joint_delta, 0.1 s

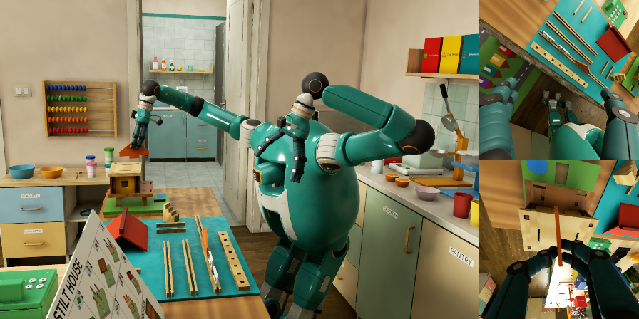R joints 99 96 -59 98 -81 90 128, 509 -411 257, 31 0 -95, 17 98 6, 0, tips 0 -8 145, 12 8 146, -12 8 147. L joints 131 113 -76 122 -58 89 -35, 366 318 316, 30 -23 -92, 16 -94 29, 126, tips 0 75 145, 12 -73 147, -12 -73 147. Torso joints 443. Base. Camera 1092 1226 578, -54 -81 -21, -84 55 3

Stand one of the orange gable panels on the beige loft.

R487500494451470499525500t500522488i500484492m500483492 Lt500500500i500499500m500499500 B500500500
